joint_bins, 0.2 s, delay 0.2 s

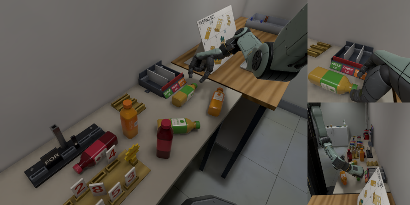R joints 49 26 58 45 -87 -54, 533 -269 75, -9 46 -88, 98 18 0, 24, tips 19 26 148, 20 86 150, 8 52 89, -14 49 80. Torso joints 780. Base. Camera 86 388 606, 56 -48 -68, -64 -77 2

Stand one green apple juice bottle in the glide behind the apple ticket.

127 130 117 129 135 122 53 128 128 128 128 128 128 128 128 128 128 128 128 128 128 128 128
